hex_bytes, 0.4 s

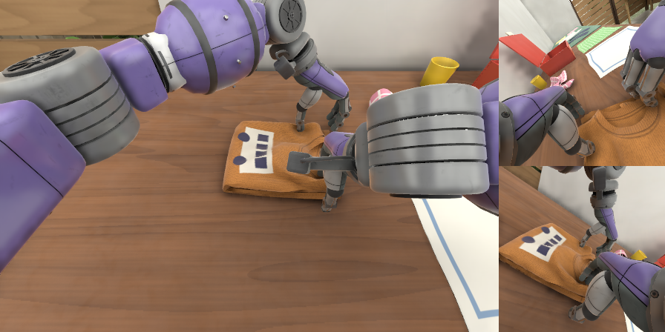R 126 312 229, 0 100 0, 17 0 99, 54, tips 15 12 125, 21 81 126, 4 82 125, -13 82 121. L 144 313 389, 0 100 0, -100 0 -9, 55, tips 15 -12 125, 21 -82 125, 4 -81 125, -12 -82 122. Base. Head 0 49. Camera 349, 0 75 66, 100 0 0

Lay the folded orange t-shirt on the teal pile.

8178137BC7BF7FC8016F98008008008008008008008008008008008008047E57C58008008006EA800800800800800800800800800800800800800800800800800
